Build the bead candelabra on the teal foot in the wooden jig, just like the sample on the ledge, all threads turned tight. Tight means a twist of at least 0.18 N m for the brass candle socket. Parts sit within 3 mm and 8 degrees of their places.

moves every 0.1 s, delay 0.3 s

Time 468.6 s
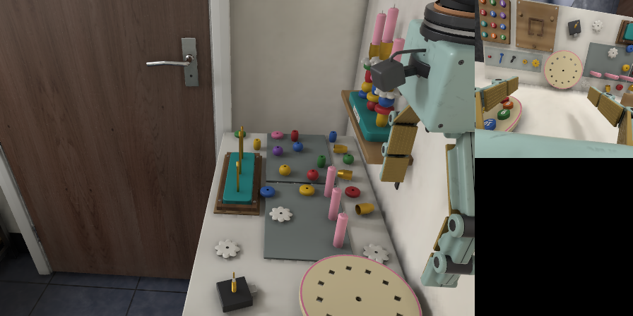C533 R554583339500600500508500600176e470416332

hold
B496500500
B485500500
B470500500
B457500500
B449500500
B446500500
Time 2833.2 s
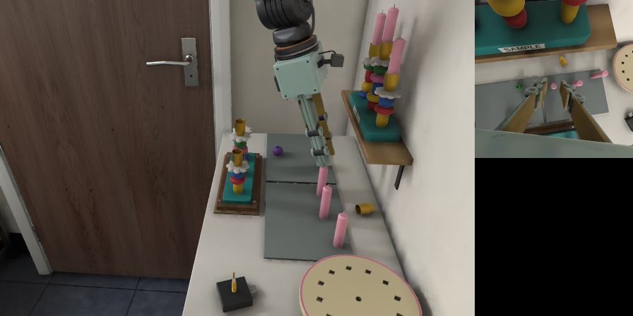C533 R549616436532594489466500406036e449456399

R500522499
R499510500
hold
hold
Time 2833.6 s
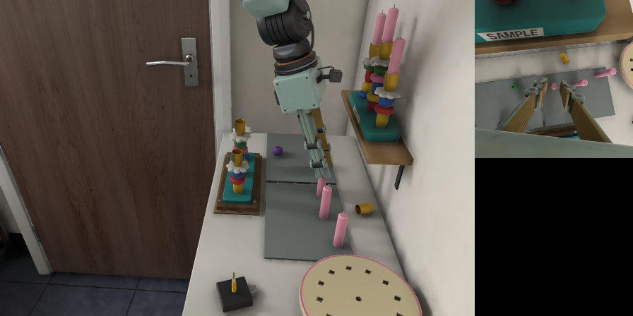C533 R550626436532594488466500406036e453463401

R500499500500500500478
hold
hold
hold
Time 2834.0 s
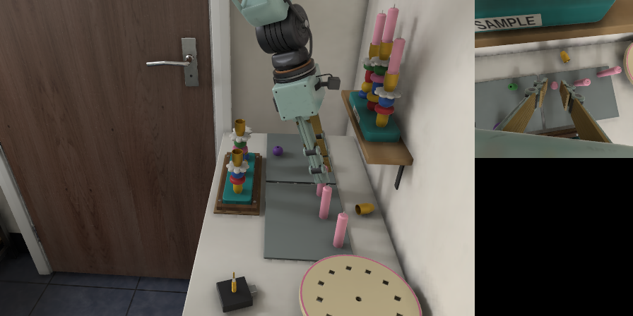C533 R549628436532594489466500406036e453464401

hold
hold
R500500499500500500493
R500500500500500500504
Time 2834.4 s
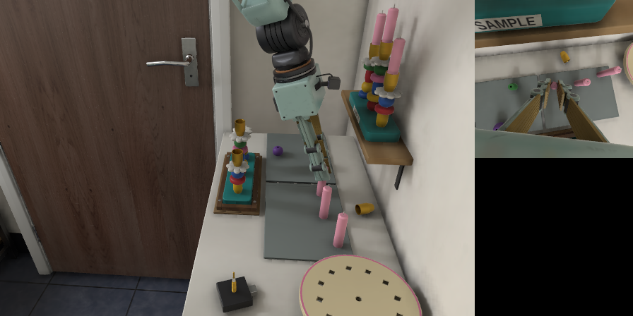C533 R549628436532594489466500406018e453464401

R500500500
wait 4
R500491500
R500484500
R499490500
R500504501
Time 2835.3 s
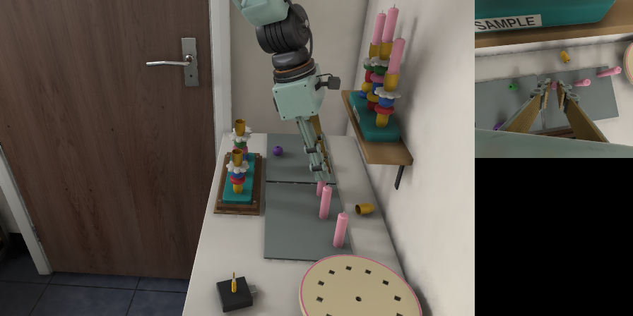C533 R550626436532594489466500406019e452463401

R501512501
R500510500
R500506500
hold
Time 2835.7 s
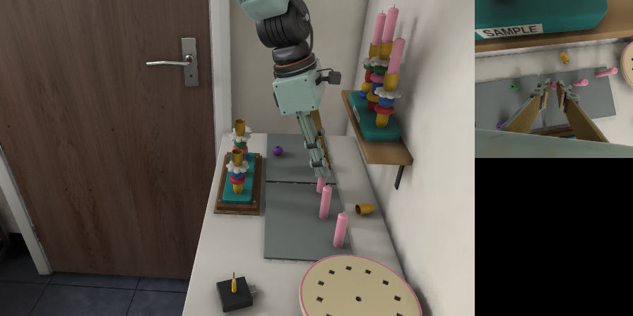C533 R549627436532594488466500406019e452463401

hold
hold
R500500500500500500511
hold
hold
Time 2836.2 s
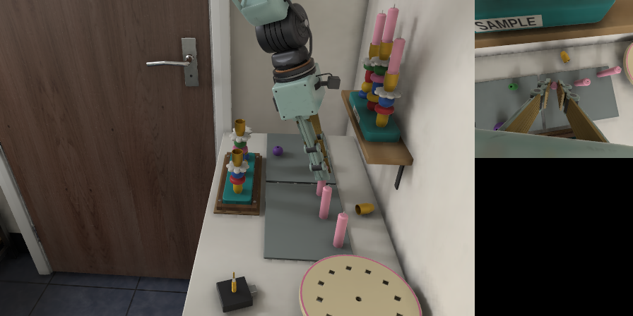C533 R549628436532594489466500406019e453464401

hold
hold
hold
hold
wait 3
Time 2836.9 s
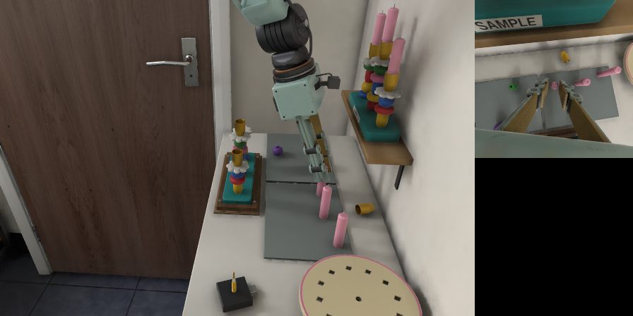C533 R549628436532594489466500406030e453464401

hold
hold
hold
R500483500
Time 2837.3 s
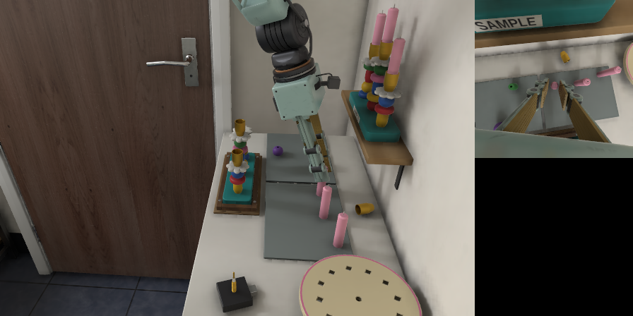C533 R549628436532594489466500406030e453464401

R500468500500500500506
R500467500
R501481500
R500493499
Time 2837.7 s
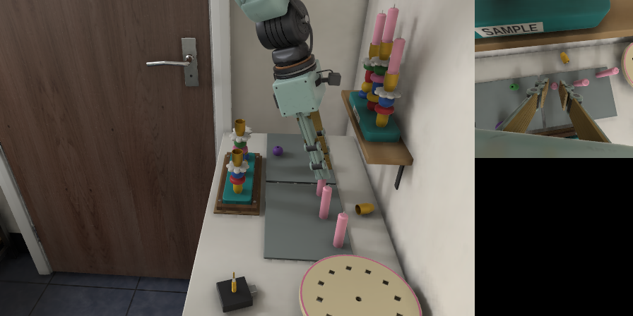C533 R549621436532594489466500406030e450459400

hold
hold
hold
hold
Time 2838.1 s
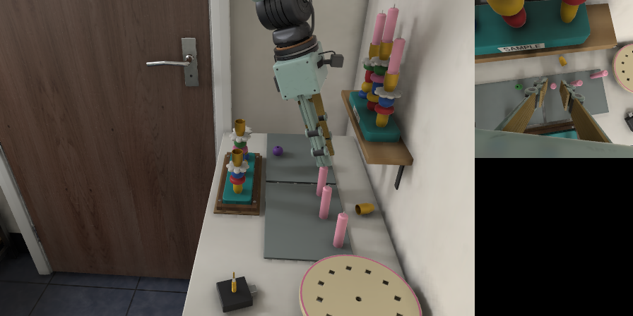C533 R549616436532594489466500406036e449456398

hold
R501515501
R501530501
R501533500
R499522499
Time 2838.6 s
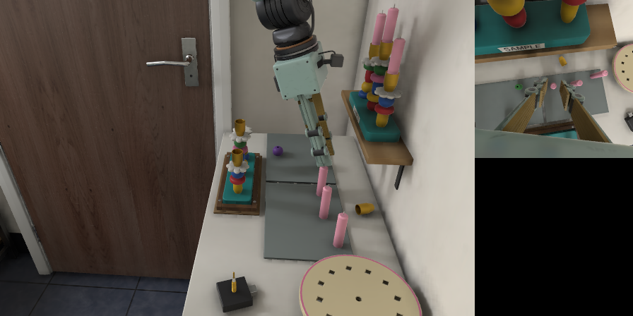C533 R549617436532594489466500406036e450458399

R499510500
hold
hold
R500499500500500500478
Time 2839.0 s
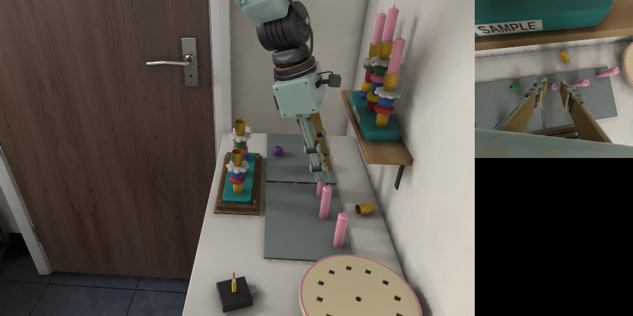C533 R550628436532594489466500406036e453464401

hold
hold
hold
hold
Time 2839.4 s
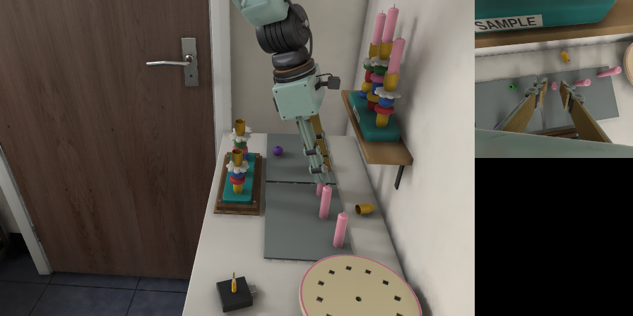C533 R550628436532594489466500406029e453464401

hold
R500500500500500500493
R500500500500500500504
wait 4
R500491500
R500484500
R499490500
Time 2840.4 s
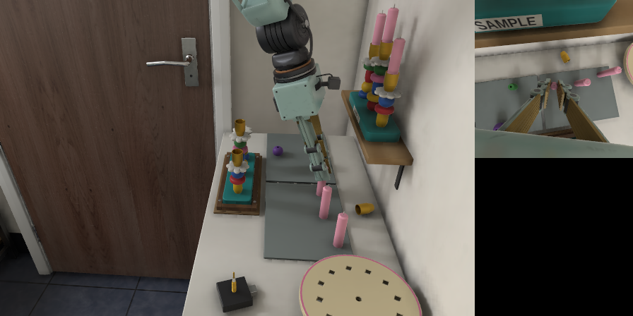C533 R550628436532594489466500406019e453464401

R501504500
R501511500
R500510500
hold
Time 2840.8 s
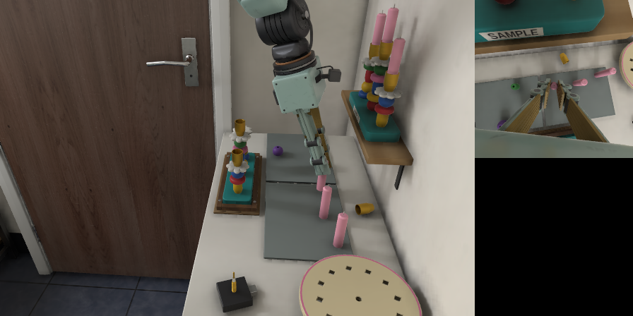C533 R550625436532594489466500406019e452462401

R500503500
hold
hold
R500500500500500500511
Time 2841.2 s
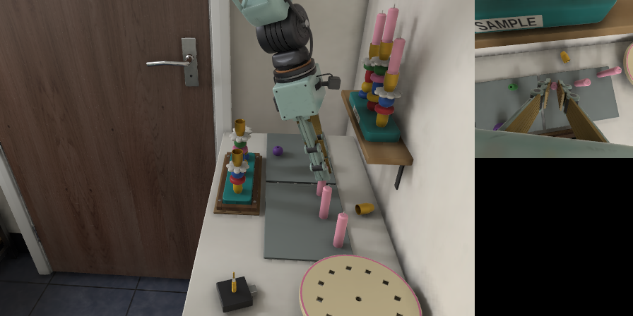C533 R550628436532594488466500406019e453464401

hold
hold
hold
hold
hold
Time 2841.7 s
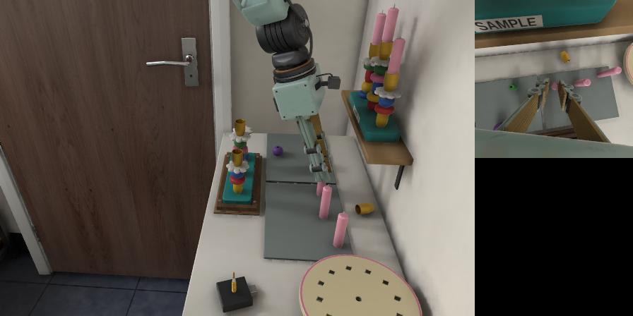C533 R550628436532594489466500406030e453464401

R500483500
R500468500500500500506
R499466500
R500480500
R500493499
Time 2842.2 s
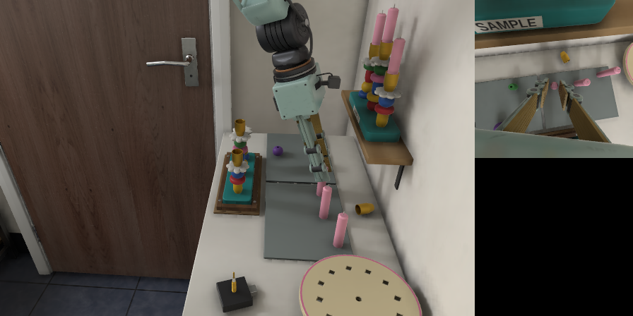C533 R550624436532594489466500406030e451460400

hold
hold
hold
hold
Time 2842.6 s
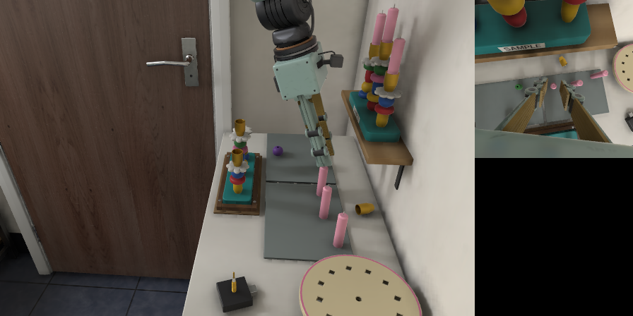C533 R549616436532594489466500406036e449456399

hold
R500515501
R500530500
R501533500
R500522500
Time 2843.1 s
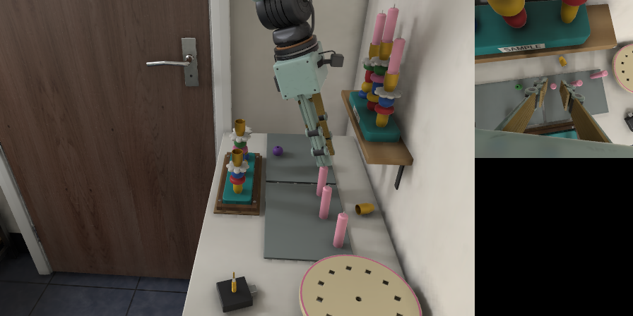C533 R550616436532594489466500406036e450458399

R500510501
hold
hold
R500499499500500500478
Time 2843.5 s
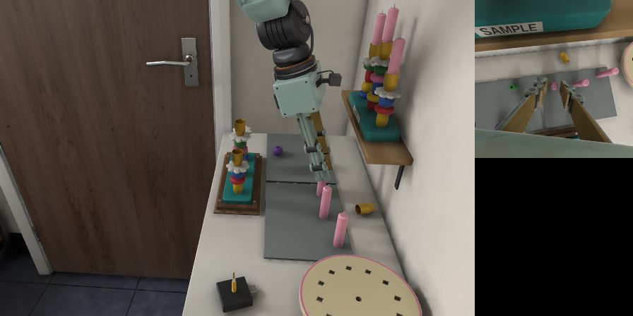C533 R550627436532594488466500406036e453464401

hold
R500500500
hold
hold
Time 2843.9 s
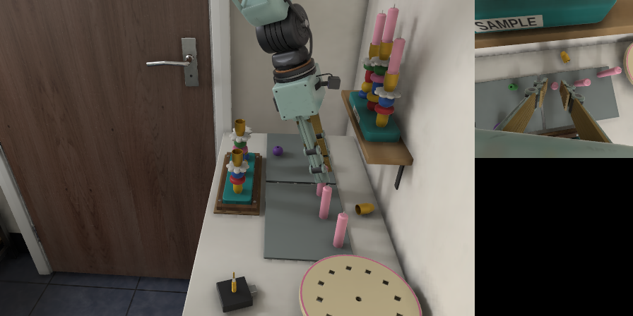C533 R550628436532594488466500406034e453464401

hold
hold
R500500500500500500493
R500500500500500500504
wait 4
R500491500
R500484500
R499490500
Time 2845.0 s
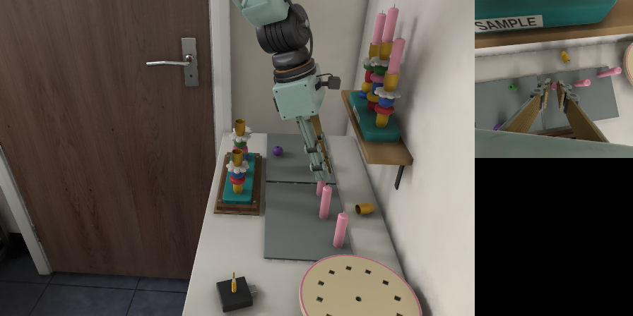C533 R550628436532594488466500406018e453464401

R500504500
R501511500
R501510500
hold
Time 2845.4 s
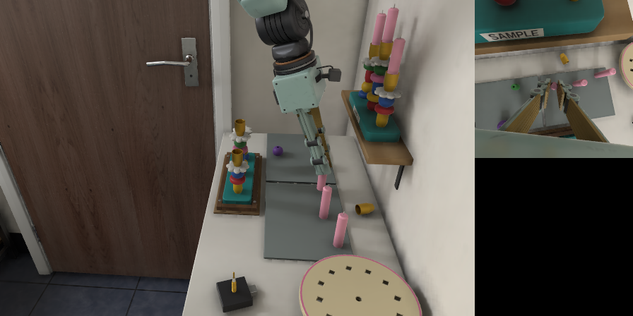C533 R549624436532594489466500406018e452462401

R500503500
hold
hold
R500500500500500500511
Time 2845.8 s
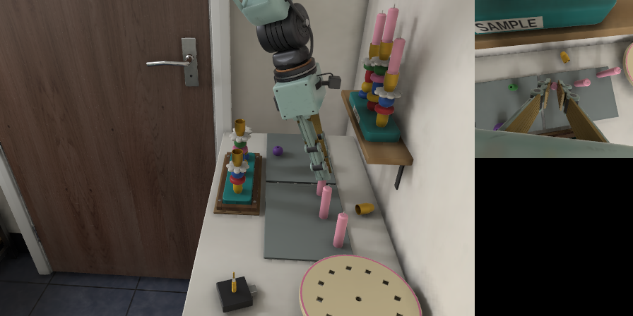C533 R550628436532594488466500406018e453464401

hold
hold
hold
hold
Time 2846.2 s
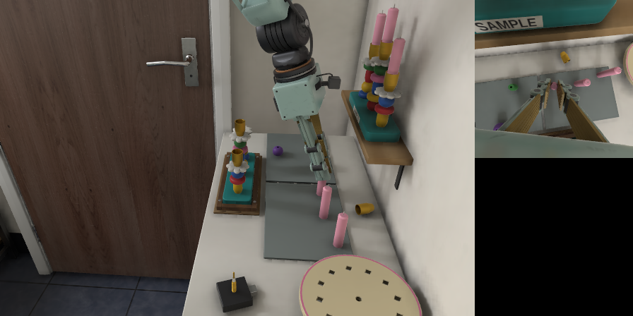C533 R550628436532594488466500406019e453464401

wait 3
R500483500
R499468500500500500506
R498467500
R500480500
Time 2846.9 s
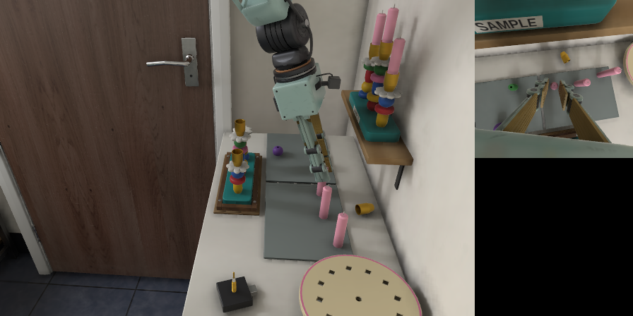C533 R550626436532594488466500406030e452463401

R500493499
hold
hold
hold
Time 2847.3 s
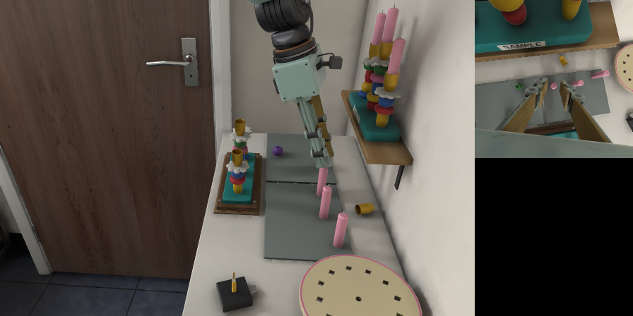C533 R549616436532594489466500406036e449456399

hold
hold
R501515501
R501530501
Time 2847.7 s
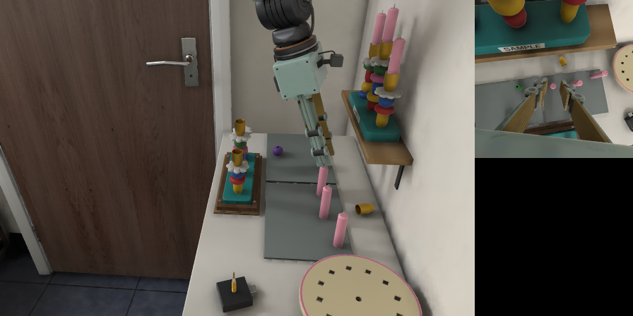C533 R549616436532594488466500406036e449456399

R501533500
R500522499
R500509500
R500505501
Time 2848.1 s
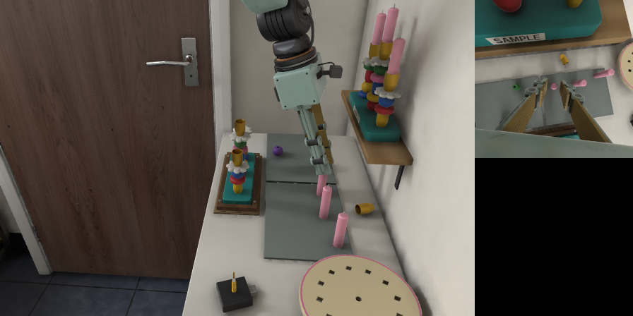C533 R550626436532594488466499406036e452463401

hold
R499499500500500500478
hold
R500500500
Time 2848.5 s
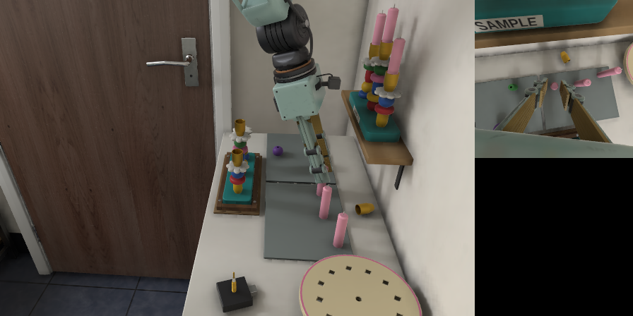C533 R550628436532594488466500406036e453464401

hold
hold
hold
R500501500500500500493
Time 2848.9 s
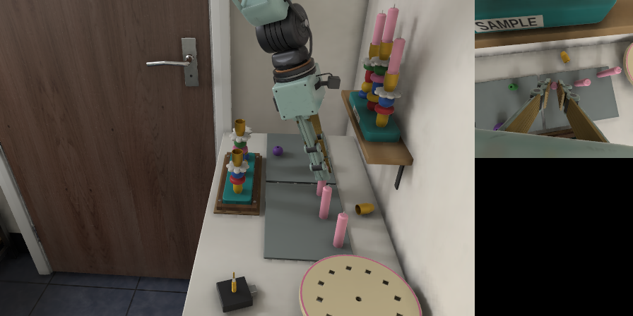C533 R550628436532594488466500406019e453464401

R500501500500500500504
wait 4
R500491500
R500484500
R499490500
R500504500
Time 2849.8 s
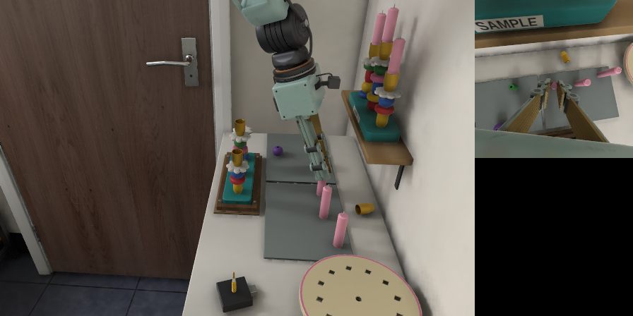C533 R550627436532594488466500406018e452463401

R501511500
R500509500
R500506500
R500503500
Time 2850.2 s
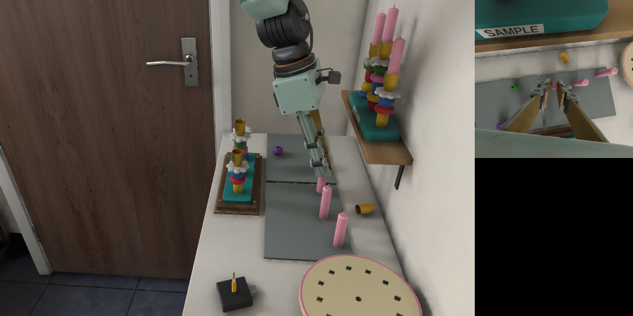C533 R550626436532594488466500406018e452463401

hold
hold
R500500500500500500511
hold
hold
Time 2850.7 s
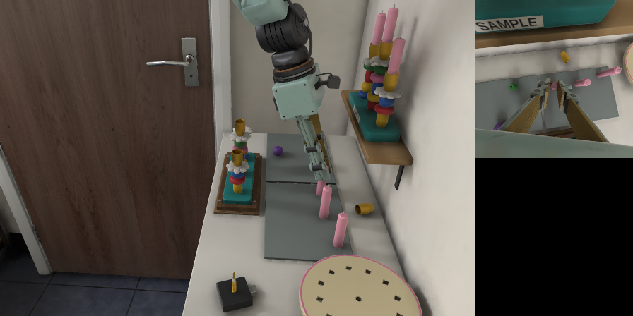C533 R550628436532594488466500406018e453464401

hold
hold
hold
R500483499
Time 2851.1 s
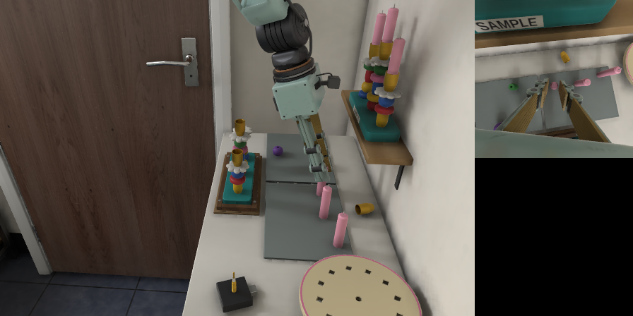C533 R550628436532594488466500406030e453464401

R500468499500500500506
R499467500
R500481500
R500494500
hold
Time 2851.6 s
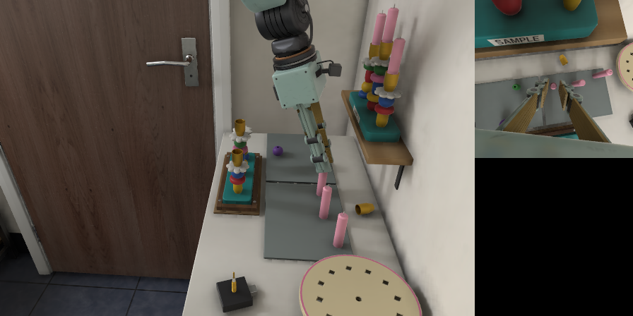C533 R549617436533594489467500406033e449457399

hold
hold
hold
hold
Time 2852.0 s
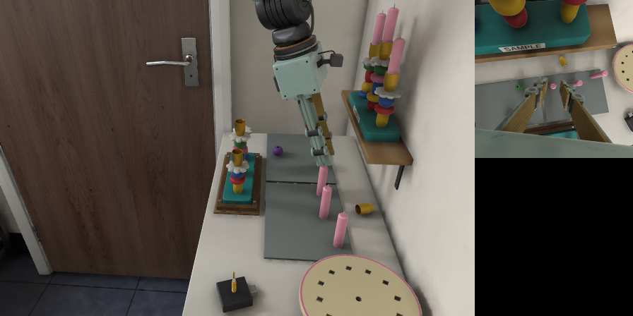C533 R549616436532594488466500406036e449457399

R500515500
R501529500
R501533500
R500523499
R500510500
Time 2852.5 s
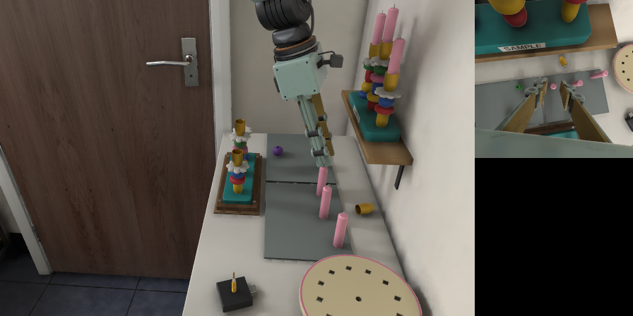C533 R549620436532594488466500406036e451460400

hold
hold
R499499500500500500478
hold
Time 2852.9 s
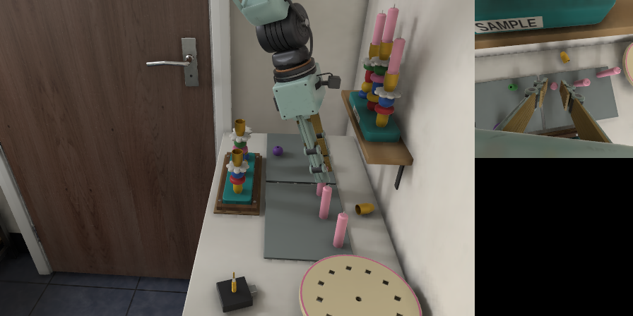C533 R550628436532594488466500406036e453464402

hold
hold
hold
hold
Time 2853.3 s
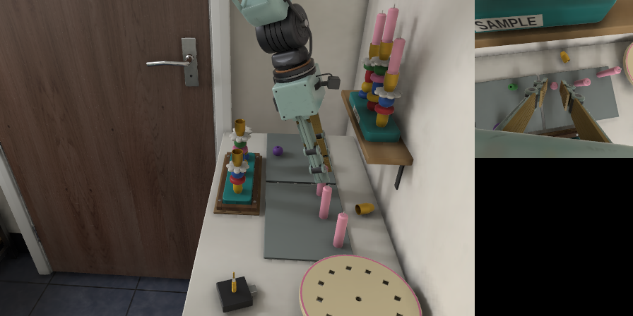C533 R550628436532594488466500406029e453464401

hold
R500500500500500500493
R500500500500500500504
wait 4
R500491500
R500484500
R500490500
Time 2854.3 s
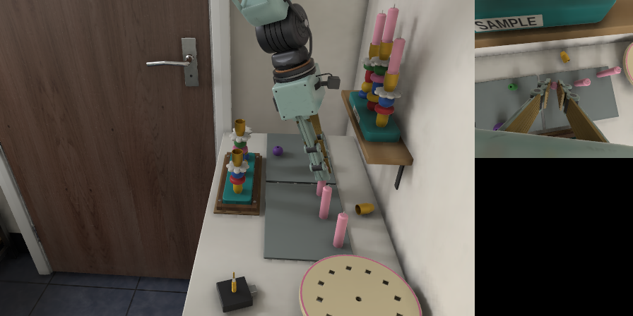C533 R550628436532594488466500406018e453464401

R501504500
R501512500
R500510500
R500506500
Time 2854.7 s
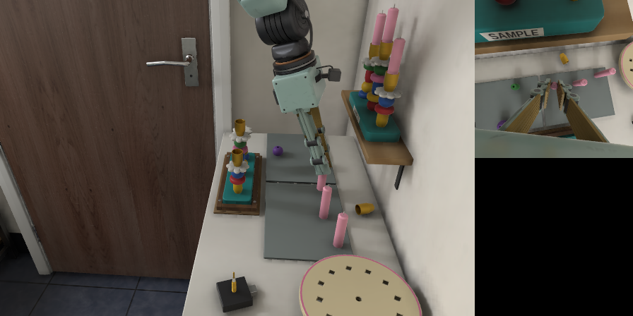C533 R550625436532594488466500406018e452462401

R500502500501499500500
hold
hold
R500501499500501500511
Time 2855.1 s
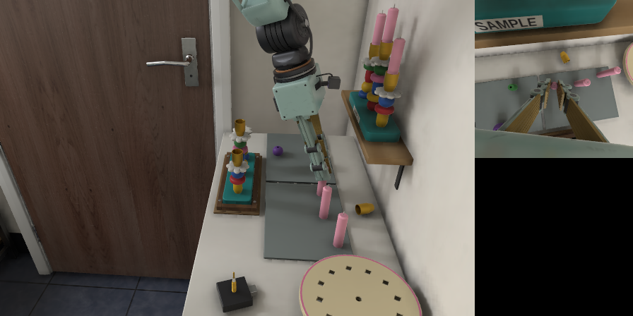C533 R550628436532594488467500406018e453464401

hold
hold
hold
hold
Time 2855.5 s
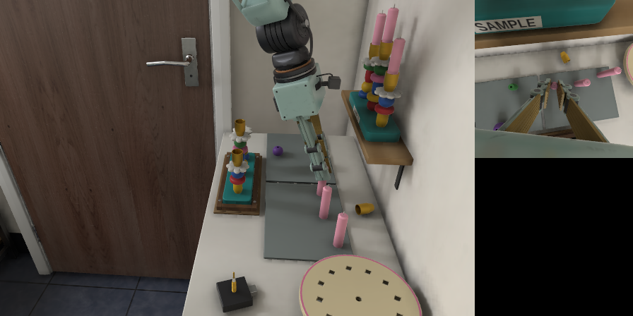C533 R550628436532594489466500406021e453464401

hold
hold
hold
hold
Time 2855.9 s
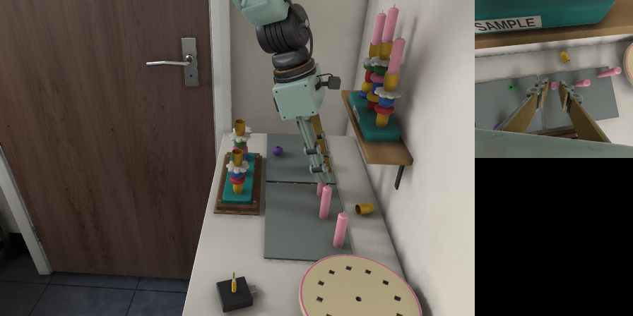C533 R550628436532594489466500406030e453464401

hold
hold
hold
hold
